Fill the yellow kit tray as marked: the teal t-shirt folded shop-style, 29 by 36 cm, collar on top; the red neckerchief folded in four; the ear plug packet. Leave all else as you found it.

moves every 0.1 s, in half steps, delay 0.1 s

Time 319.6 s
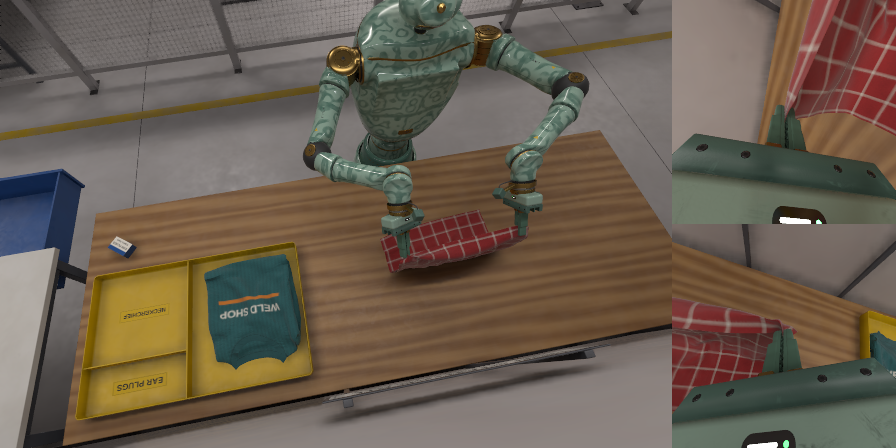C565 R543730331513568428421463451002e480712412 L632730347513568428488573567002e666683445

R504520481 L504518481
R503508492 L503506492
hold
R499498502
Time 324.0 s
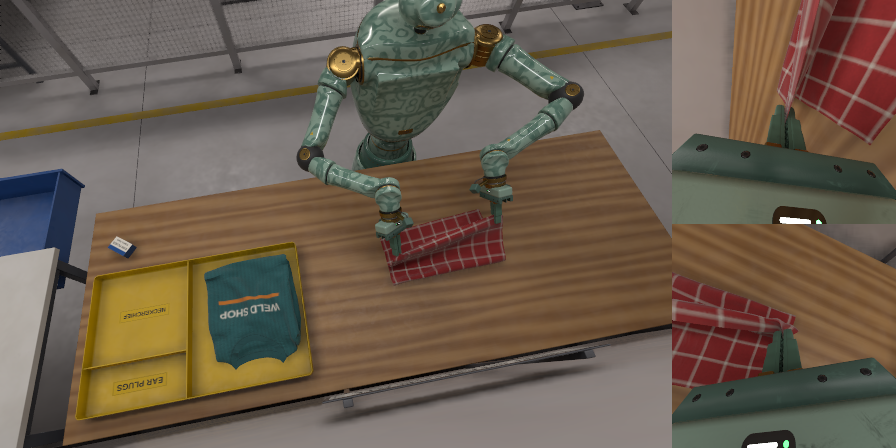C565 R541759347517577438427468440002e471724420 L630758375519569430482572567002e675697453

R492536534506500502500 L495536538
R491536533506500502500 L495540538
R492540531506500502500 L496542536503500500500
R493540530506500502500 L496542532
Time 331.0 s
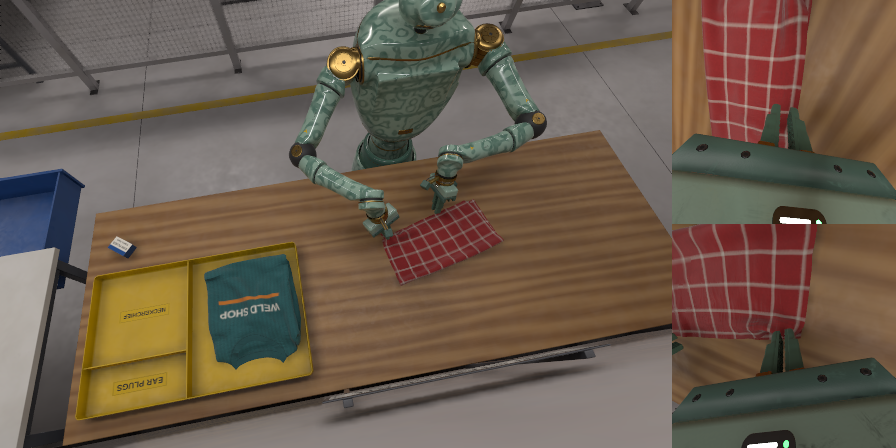C565 R538771366533594490420522444000e470723420 L579768387494594467473530591012e645711436

R506512485523502499500 L436514458523504517500
R504514488520502500500 L446518463521504513500
R504516491513502499500 L456522468520504510500
R505522494 L469532475515502506500
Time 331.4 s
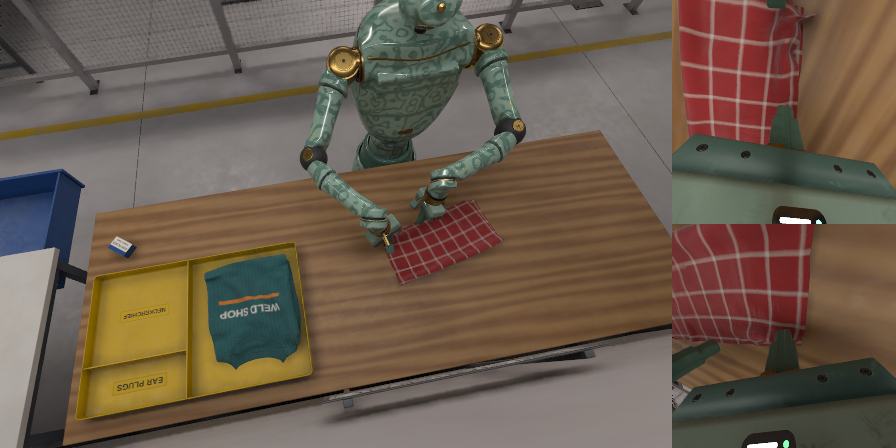C565 R540774362534594505419531450000e478722417 L566772378483597485473510596000e628713432

R504526495 L479538482512502504500
R501524498500500500500 L491534491
R500520500 L498524499501500498500
R502512501 L502516501
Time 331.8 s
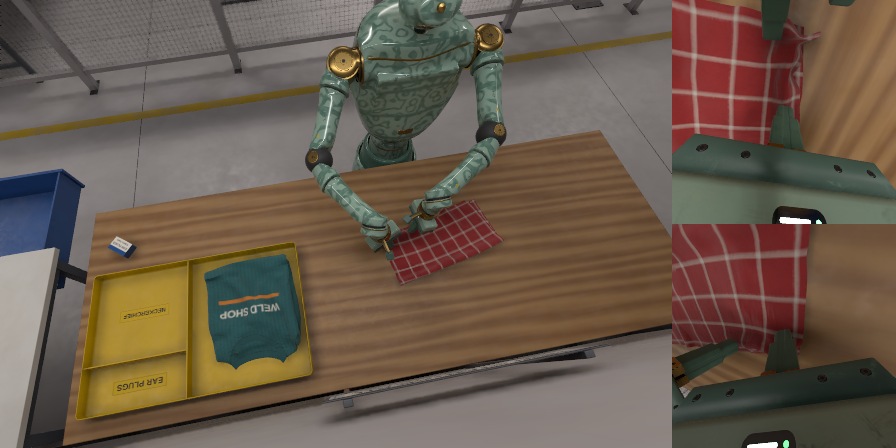C565 R540780362534594506419532451000e480724417 L562779375480598493474501597000e620716433

R500506500 L502508501
hold
hold
hold
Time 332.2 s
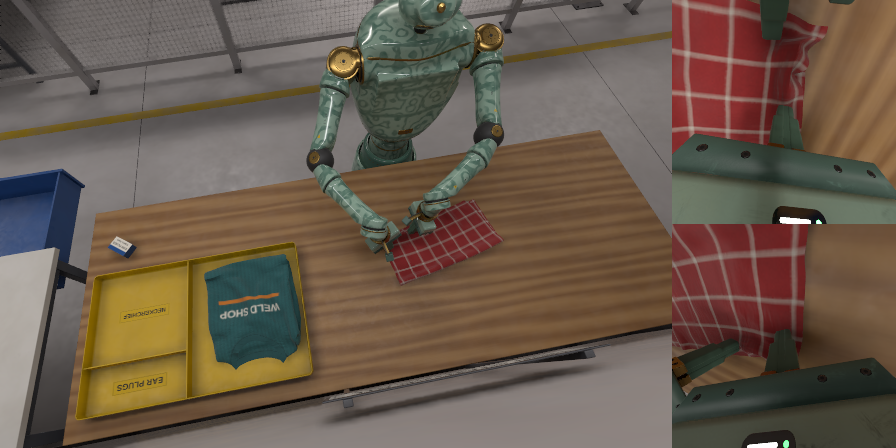C565 R540781361534594506419532451000e481724417 L562781375481598493474502597000e619716433

hold
R499502502 L500500500
L500502500
R500502500
R500504500 L502502501
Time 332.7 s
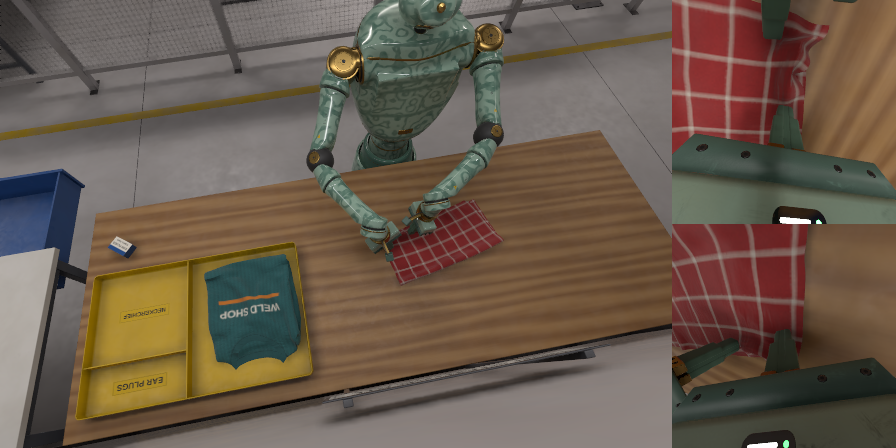C565 R540782361534594506419532451000e481724417 L562781375481598493474502597000e619717433

L509500504
L517500507
L525500510
L529500514
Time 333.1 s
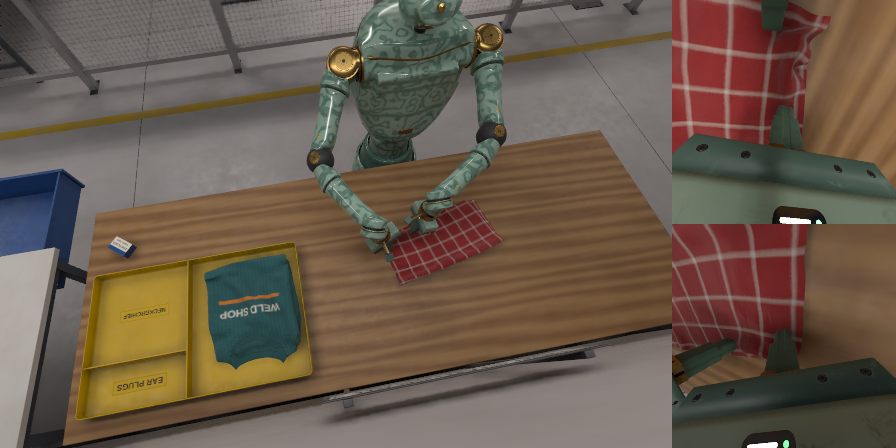C565 R540782361534594506419532451000e481724417 L565781376481598493474502596000e624717433

L533500516
L534500515
L535500513
L534498515
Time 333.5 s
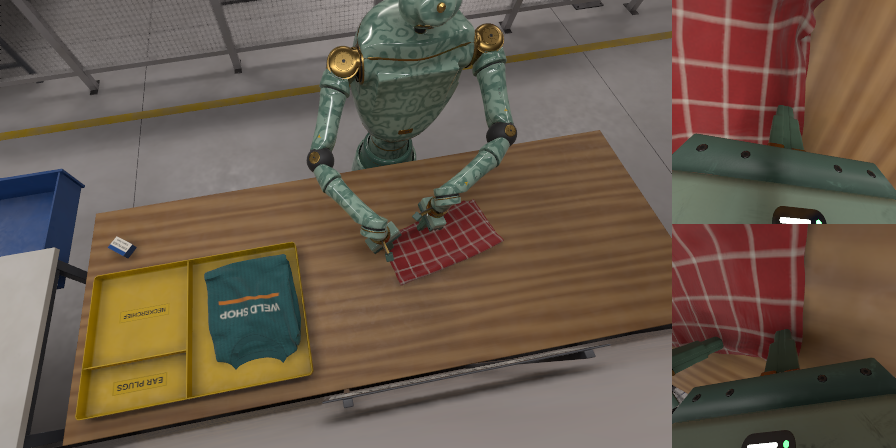C565 R540782361534594506419532451000e481724417 L572781379481598493474502597000e633718435

L528498513
L520500510
hold
L504500501
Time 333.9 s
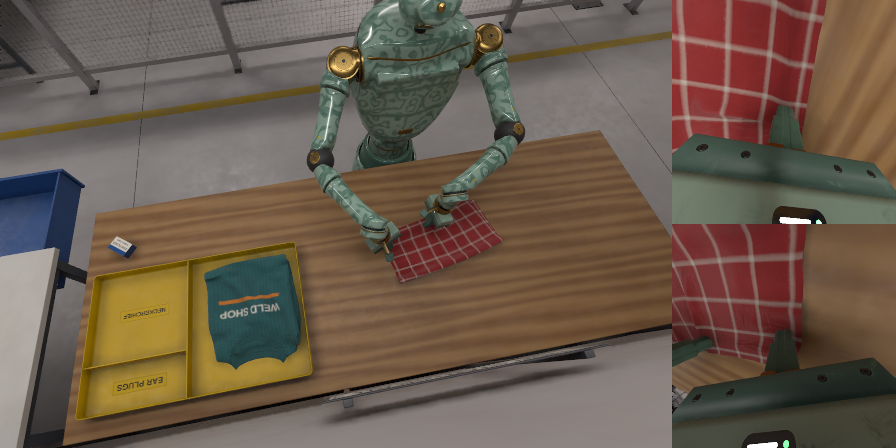C565 R540782361534594506419532451000e481724417 L577781382480598493474502597000e638719437

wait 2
L500500500
R499504502
L500496500
L500490500
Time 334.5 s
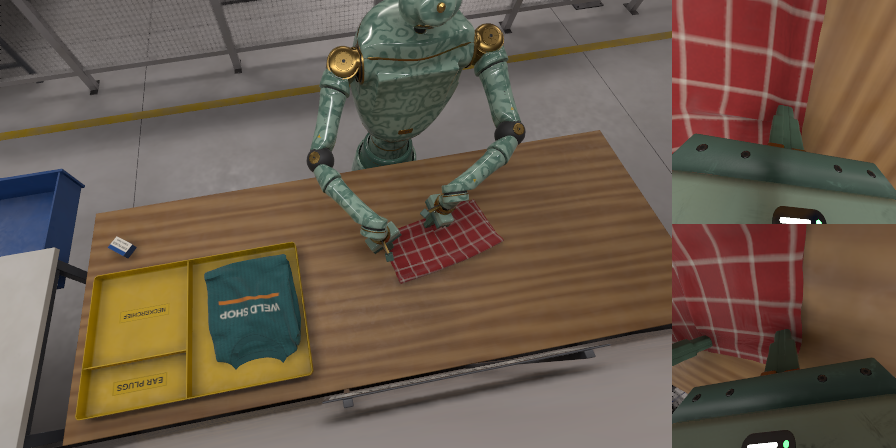C565 R540782361534594506419532451000e481724417 L577781381481598493474502597000e638719436

L502484501
L505478504
L522478511e530482502
L551480522
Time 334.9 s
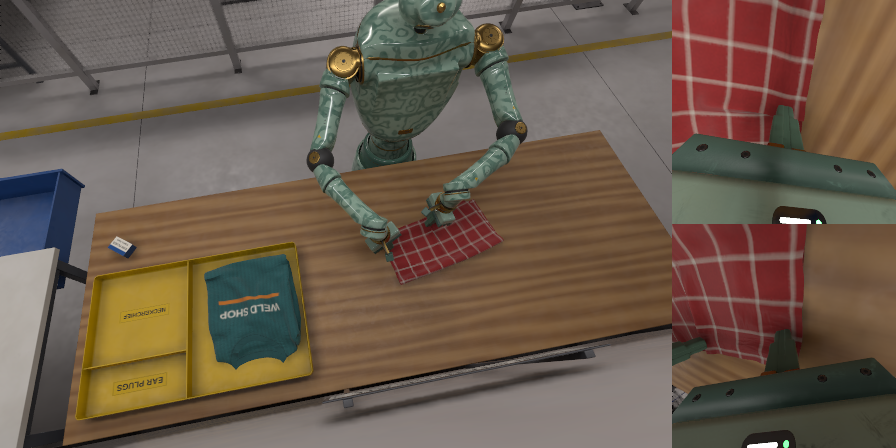C565 R540782361534594506419532451000e481724417 L578777382481598493474502596000e642716437

L572486530
L580492533
L583498536
L586502538
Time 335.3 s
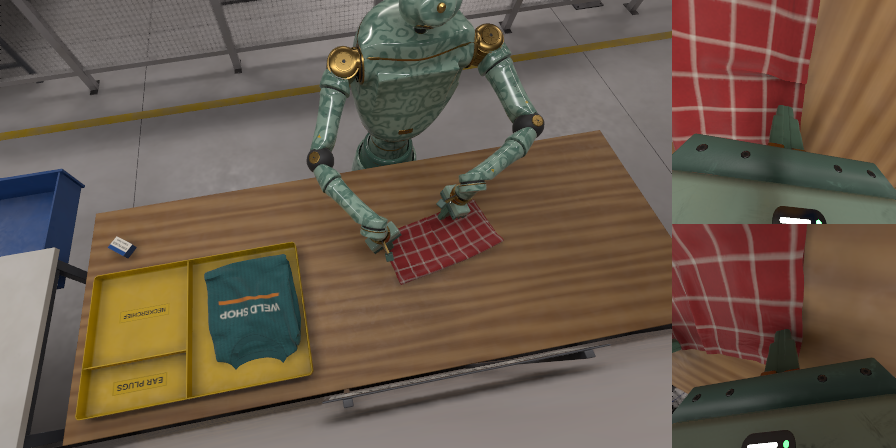C565 R540782361534594506419532451000e481725417 L594775388480598493474502596000e659715444

L583504539
L574506534
L556508526
L537512517
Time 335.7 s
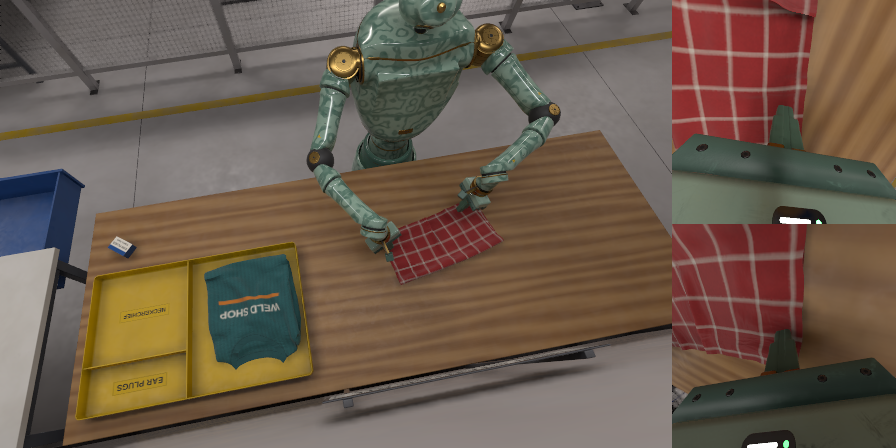C565 R540782361534594506419532451000e481725417 L611776396480598493474502596000e671714454

L522516511
L511514508
L505510504
hold
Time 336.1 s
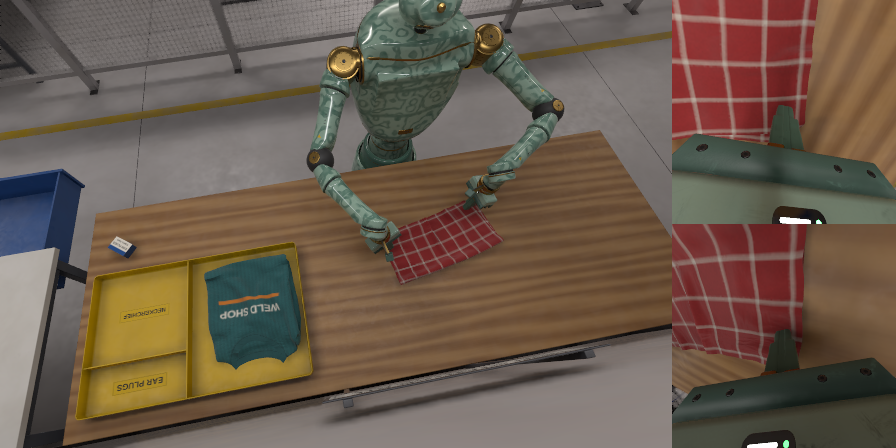C565 R540782361534594506419532451000e481725417 L615779399480598493474502597000e673716457

hold
hold
L500502500
L500506500
L502508501
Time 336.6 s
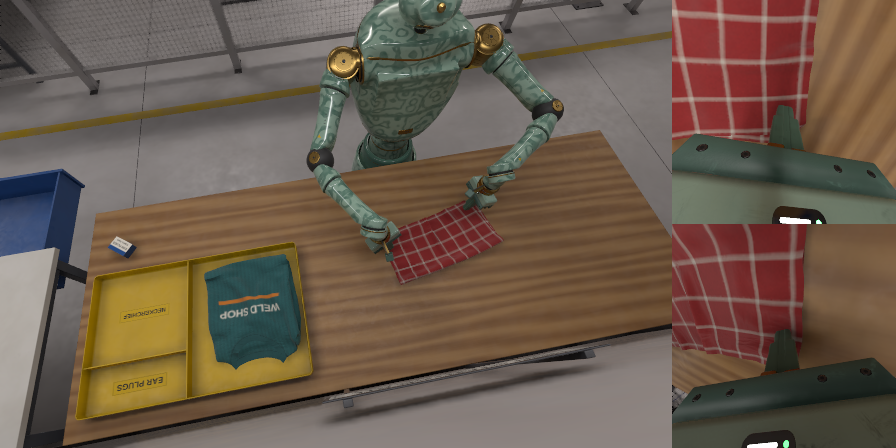C565 R540782361534594506419532451000e481725417 L616780398481598493474501597000e673716457

L503508502
L506506502
L510502503
L515500503
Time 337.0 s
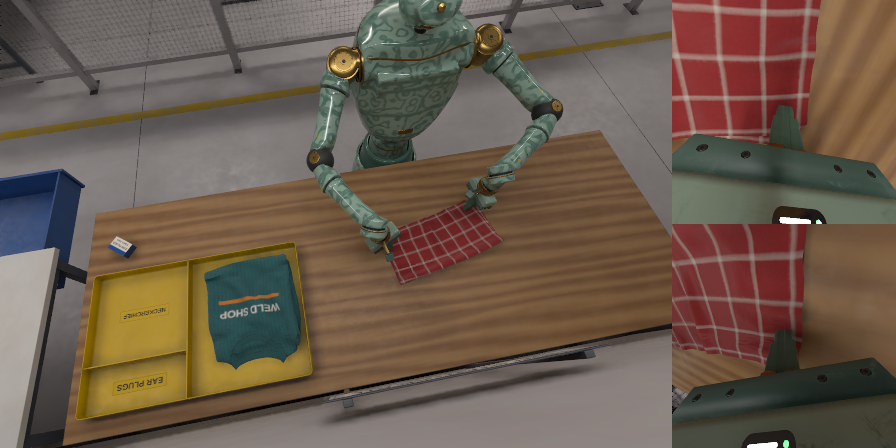C565 R540782361534594506419532451000e481725417 L617781399481598493474501597000e673717458

L515500506
L515498506
L515498506
L515500506
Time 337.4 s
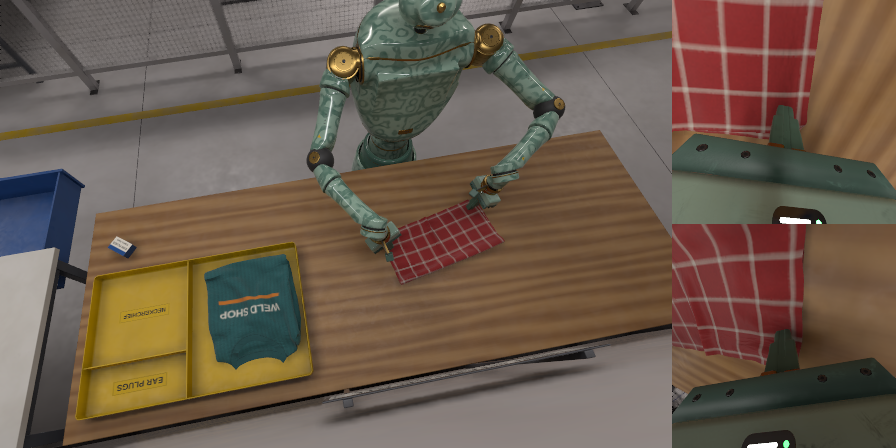C565 R540782361534594506419532451000e481725417 L621781400481598493474501597000e676716460

L514500508
L511500505
L508500503
hold
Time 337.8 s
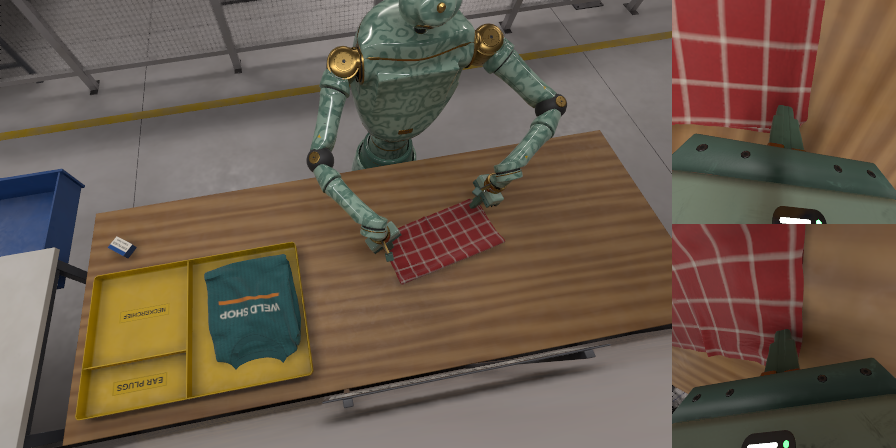C565 R540782361534594506419532451000e481725417 L623781401480598493474501597000e677716462

L502500501
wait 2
L503500502
L509500504
L511498505
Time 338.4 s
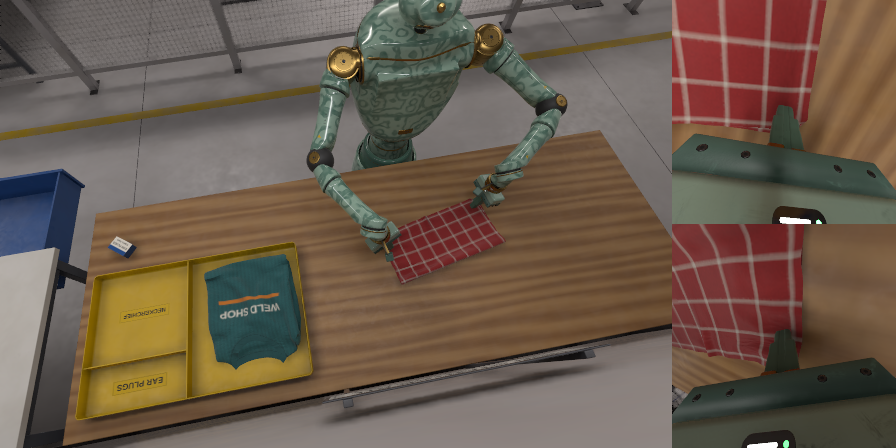C565 R540782361534594506419532451000e481725417 L624781402481598493474501597000e678716463

L511498505
L509500504
L508498503
L503494502
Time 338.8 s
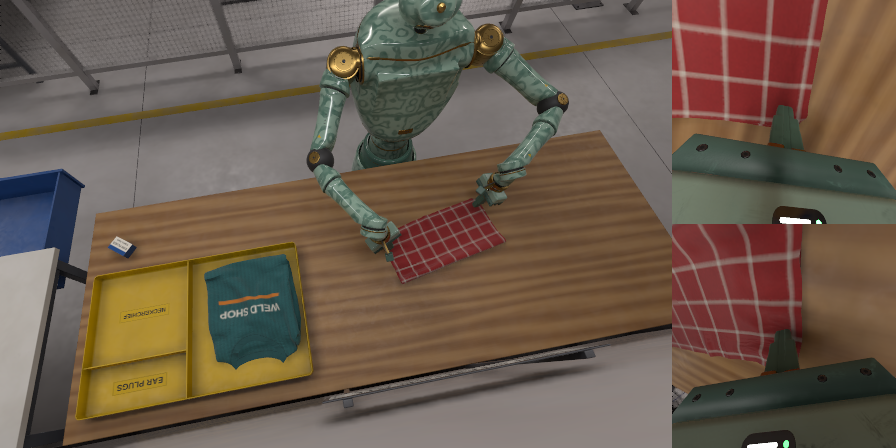C565 R540782361534594506419532451000e481725417 L626781403480598493474501597000e679715464

L502488501
L500480500
L498474499
L498474496
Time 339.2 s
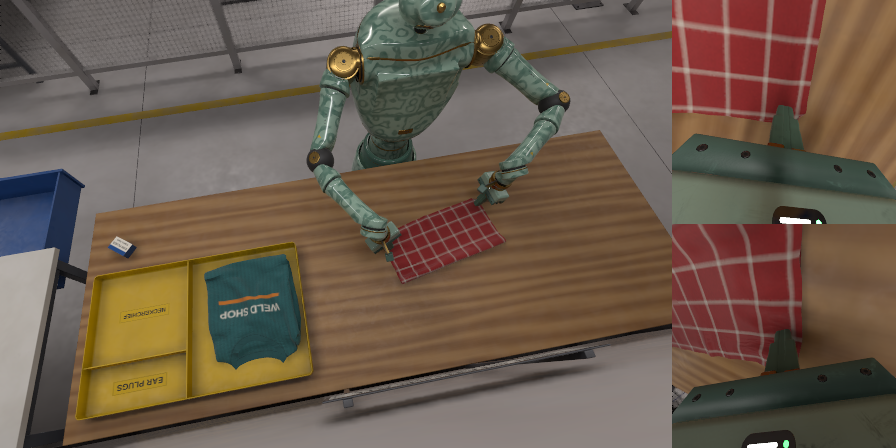C565 R540782361534594506419532451000e481725417 L627778403480598493474501596000e680713464

L498480496
L498488499
hold
hold
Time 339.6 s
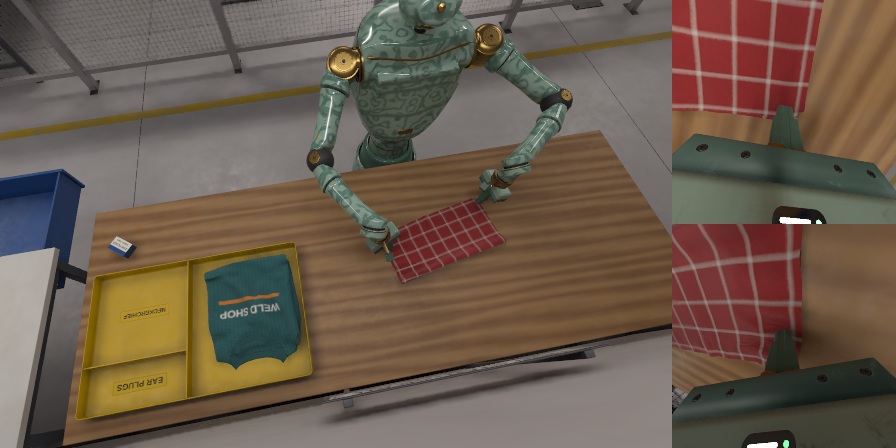C565 R540782361534594506419532451000e481725417 L626774402480598493474501596000e680712463

hold
R499496502 L499492502501492498500
R497488500 L496484502504482495500
R497476500 L492480504508474493500
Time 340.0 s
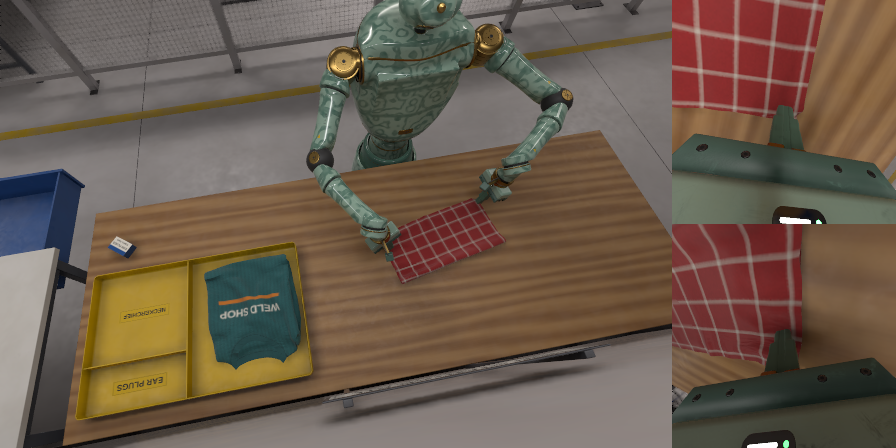C565 R540781361534594506419532450000e480724417 L626773402483598493467501595000e680711463

R499470502500502500510 L491478506509470494510
R502470501500504503507 L488478506508468493507
R504472501501506508500 L485482504508468493506
R514472501502510511505 L479486505506468495500
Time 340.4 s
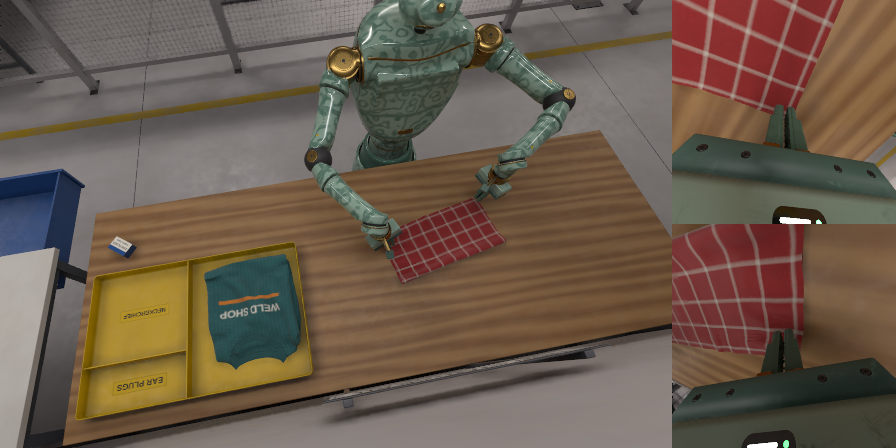C565 R540774361531595505417530453004e479721416 L623768403489599496446498584006e678707459

R523470502502510511508 L474486506505466494506
R530470502500510510500 L469486505505466494500
R534472500500510510505 L465486504504466495505
R539476501501510513500 L465490504505466494500
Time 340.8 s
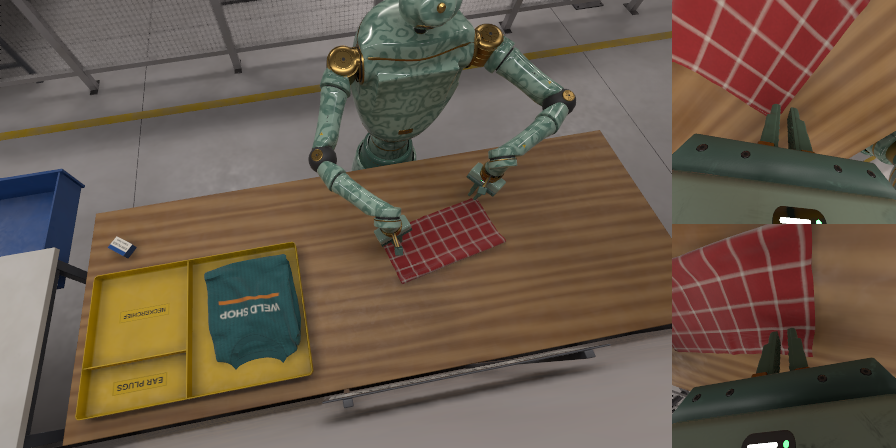C565 R547768361524597504411523460017e485717412 L617765404494600496426498567017e674704453

R542478503501510513504 L462492504506468495504
R542484506500510510500 L458494504506468495500
R541488505500512510504 L456494505505466494504
R541492505500512510500 L452496505502466497500
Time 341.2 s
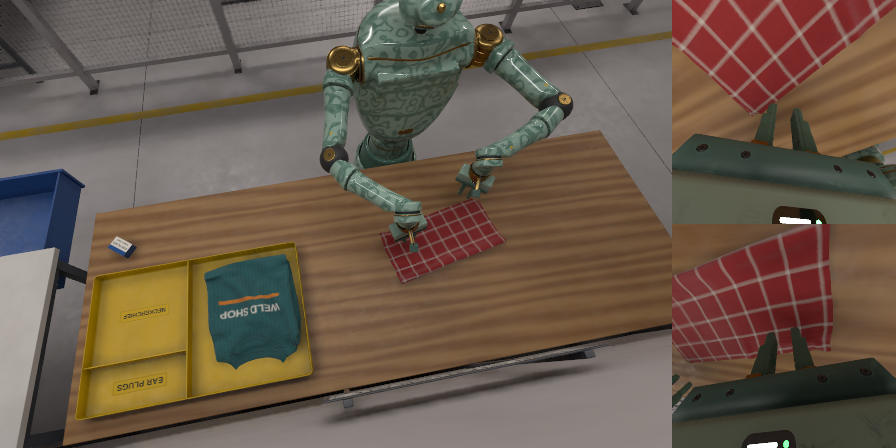C565 R556764362515599502407515468025e495712410 L608764404500600499411500546025e667700446

R540498507500510510503 L449500505501466498503
R540500509499510509500 L445500504502466501500
R542500511500512507503 L440500504502466501503
R543502509500512507500 L435502504500466500500
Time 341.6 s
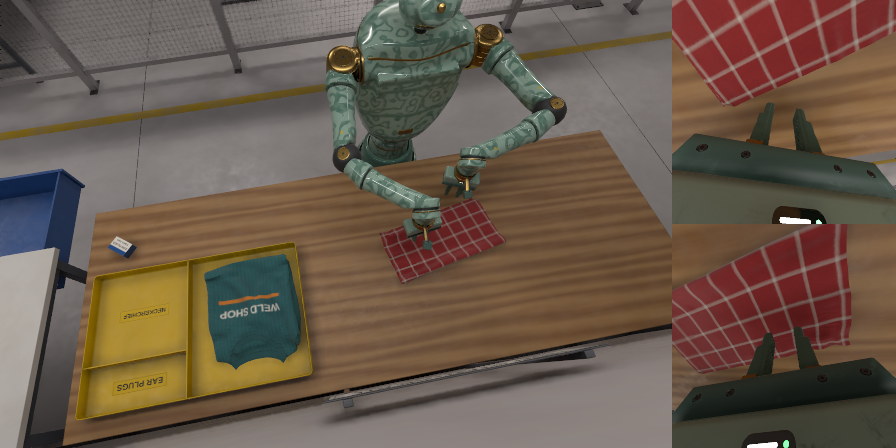C565 R565764364509600501403509476031e505710409 L596764405500600500402500521031e658698439

R546504509499510509504 L430504504500466500504
R547506510499510509500 L428506504500466500500
R546506511499512509500 L428508504500466500500
R537506510498510506500 L438506504499474502500
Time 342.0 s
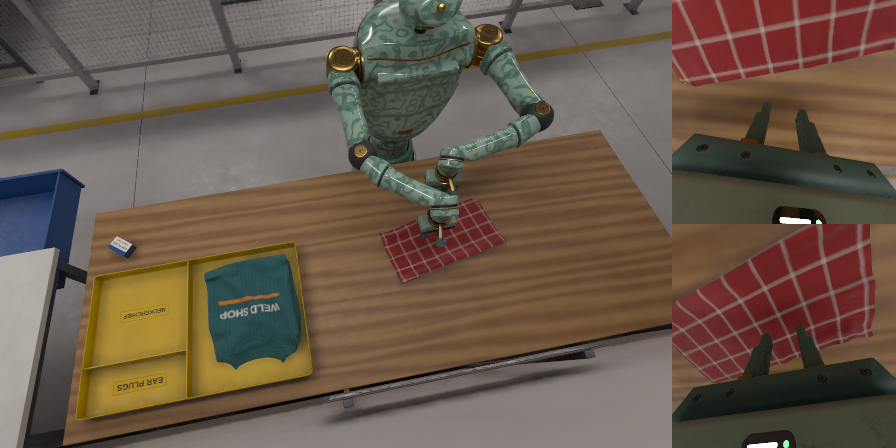C565 R576766365502600500401502484035e519708411 L580766406500600500400500495035e645697433

R525504506499506504500 L458504504499482502500
R513502502 L479500502
R504500501 L494498501500498500500
hold
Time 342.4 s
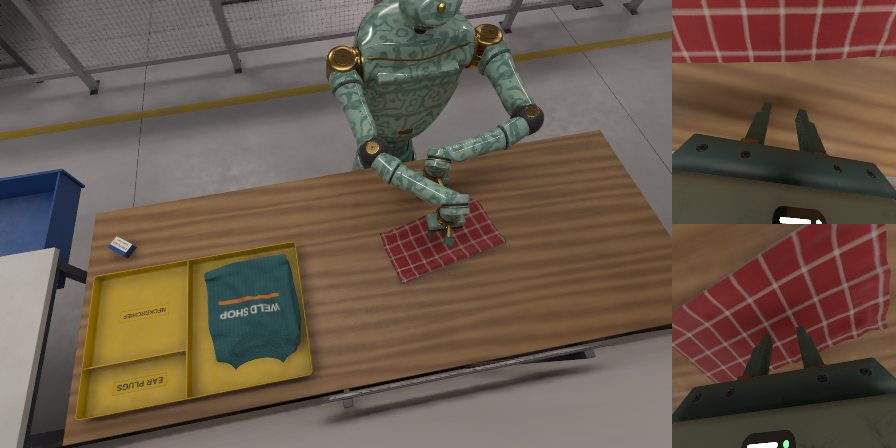C565 R579767366500600500401500487035e524708412 L574766406500600500401500487035e640697431

hold
hold
B502498503
B506494509
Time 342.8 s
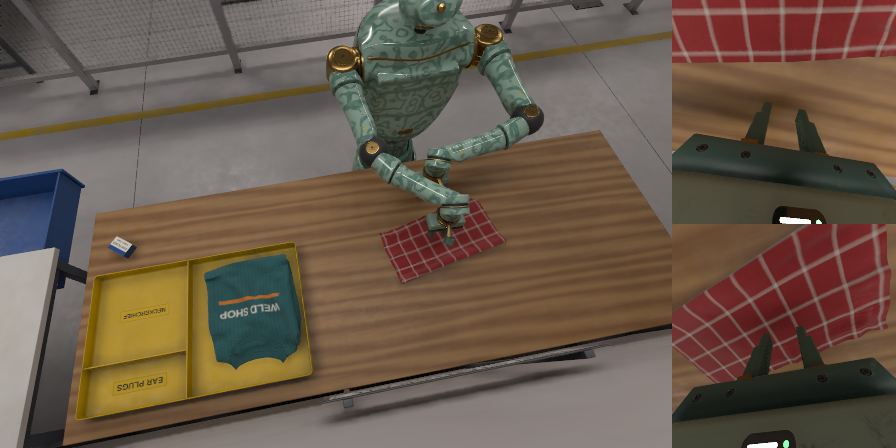C565 R579767366500600500401500487035e524708412 L574766406500600500401500486035e640697431

B510490515
B514487520
B517485524
L500500500 B518483527
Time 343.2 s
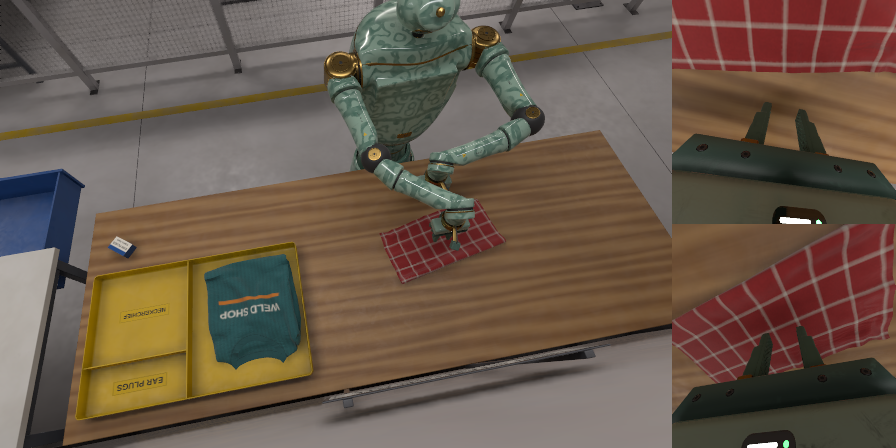C565 R584767361500600500402500481035e526708403 L576766400500600500402500481035e641697430

B519482529
B520481530
B520482529
B518484526
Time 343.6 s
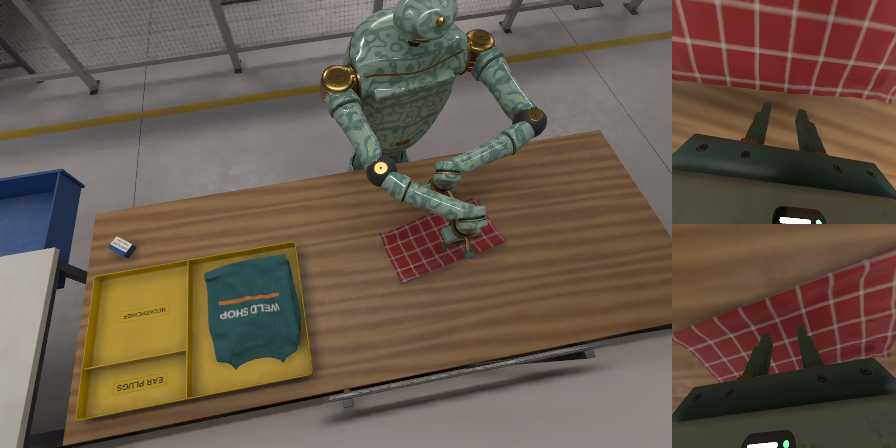C565 R591767354500600500404500472035e530708391 L580766392500600500404500472035e642697428

B515486522
B512488518
B508492513
B504496506
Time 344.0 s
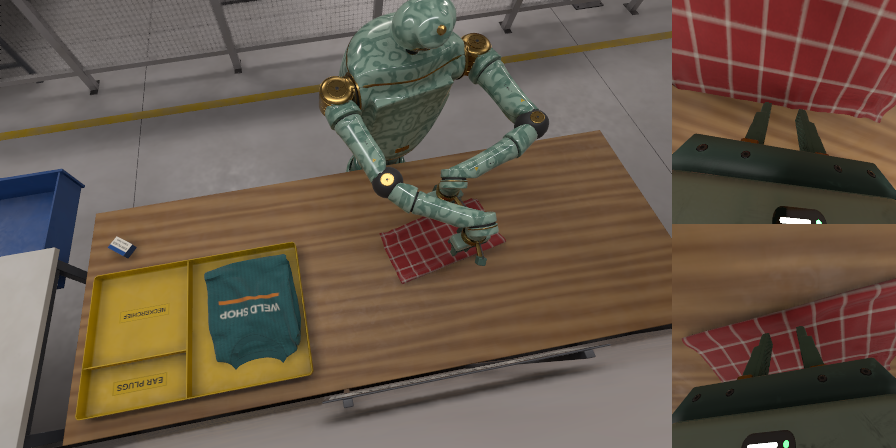C565 R596767350500600500406500467035e533708383 L583767387500600500406500467035e643697426

hold
hold
hold
hold
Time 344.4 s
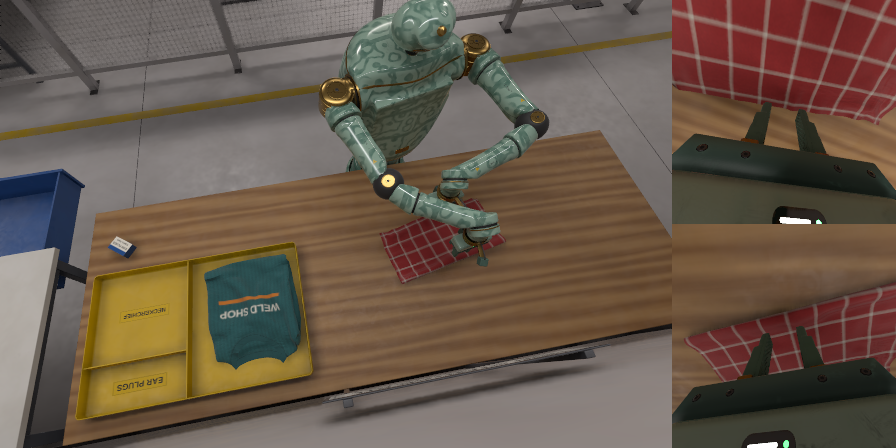C565 R596767350500600500406500467035e533708383 L583766387500600500406500466035e643697426

R496520502 L495520496
R493538502500498500500 L492540494500498500500
R493548502 L492550494
R495550504498496499500 L494550495500498500500
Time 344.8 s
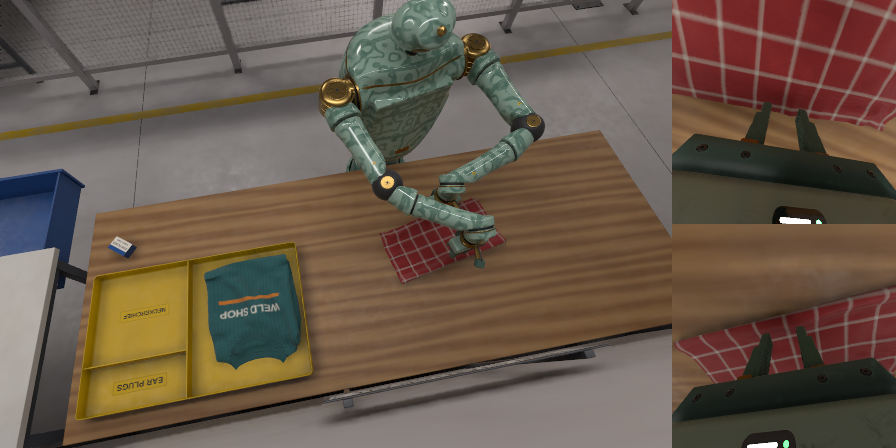C565 R595774350500600500406500466035e532711384 L582774386500600500406500466035e640702426

R498540503 L496540499
R497528500500500500500 L498528499
R500520500 L500520500
R500514500500500500497 L499514502
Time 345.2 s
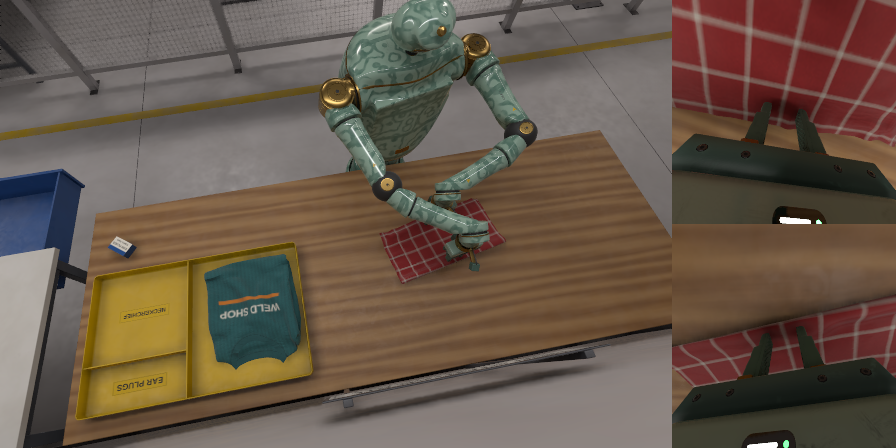C565 R595781350500600500406500465035e533715386 L581781386500600501406500465035e638707426

R502506501500500500509 L500508500
R500502500 L500506500498498499497
R500502500 L500506500500498500508
L500506500500500500510
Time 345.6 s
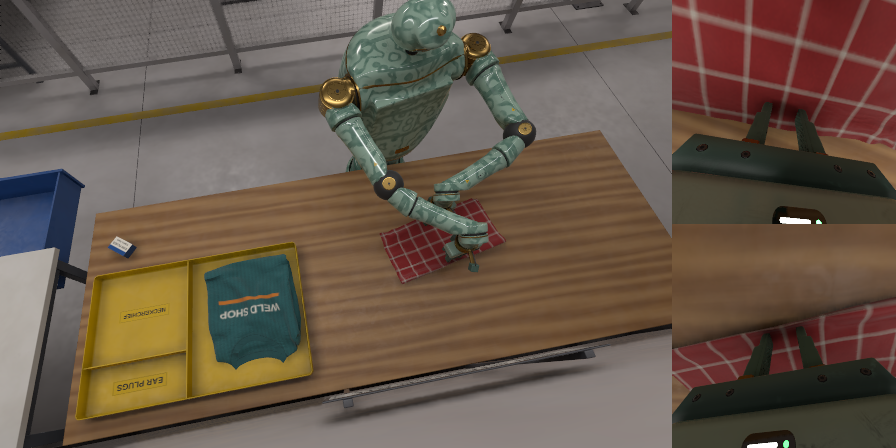C565 R595782350500600500406500465034e534715386 L581782386500600500407500464033e638707426

hold
L502506501500500500490
hold
hold
